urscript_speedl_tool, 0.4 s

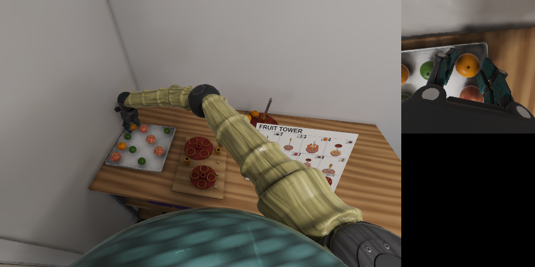R -426 773 717, -21 97 13, 52 0 85, 54. Base. Head -13 50. Camera 812, 0 76 65, 100 0 0

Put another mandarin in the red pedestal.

speedl(in_tool([0.000, -0.001, 0.001, -0.01, 0.00, 0.01]), a=5)
rq_move(160)
set_base([0.000, 0.000, 0.000])
set_head([0.00, 0.00])
